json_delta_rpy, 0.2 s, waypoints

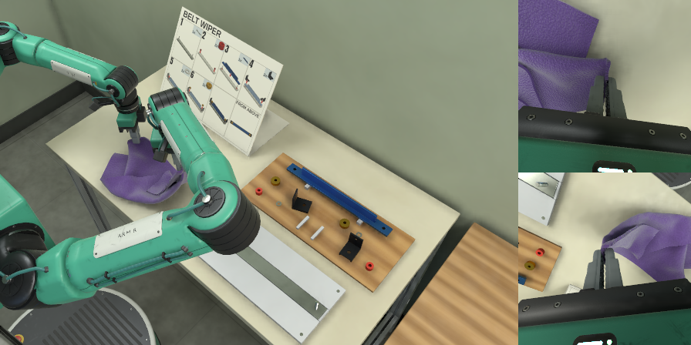R 498 -171 173, 0 0 -100, -65 76 0, 4. L 541 108 39, -6 -5 -100, 75 65 -7, 5. Base. Camera 59 -847 1131, 45 42 -79, 67 -74 -1

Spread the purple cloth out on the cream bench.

{"right": {"position": {"x": -17.1, "y": 2.8, "z": 17.1}, "rotation": {"roll": -0.2, "pitch": 0.1, "yaw": 0.1}, "grip": 0.00}, "left": {"position": {"x": -25.2, "y": 18.5, "z": 104.9}, "rotation": {"roll": 2.5, "pitch": -2.4, "yaw": 3.3}, "grip": 0.03}, "base": {"forward": 0.0, "left": 0.8, "turn_left": 0.0}}
